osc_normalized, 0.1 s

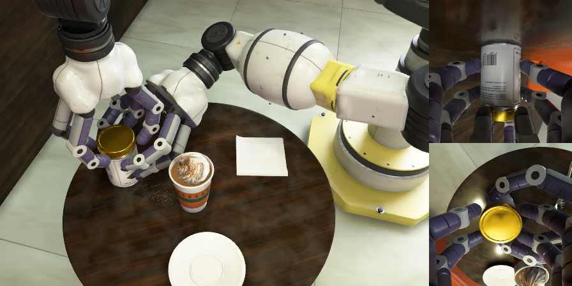R 932 -227 600, 0 -1 -100, -100 0 0, 67, tips 29 -47 229, 29 46 229, -29 45 229, -29 -46 229. L 923 -229 546, 91 5 -41, -5 100 0, 68, tips 29 47 234, 29 -47 234, -29 -47 234, -29 47 235. Camera 1125 325 1228, -42 -50 -76, -77 64 0

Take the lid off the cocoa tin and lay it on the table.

[0.000, 0.000, 0.000, 0.000, 0.000, 0.000, 0.52, 0.000, 0.018, -0.007, 0.000, 0.000, 0.013, 0.000, -0.001, 0.012, 0.000, 0.005, 0.008, 0.000, 0.000, 0.000, 0.000, 0.000, 0.000, 0.47, 0.000, 0.000, 0.000, 0.000, 0.000, 0.000, 0.000, 0.000, 0.000, 0.000, 0.000, 0.000]
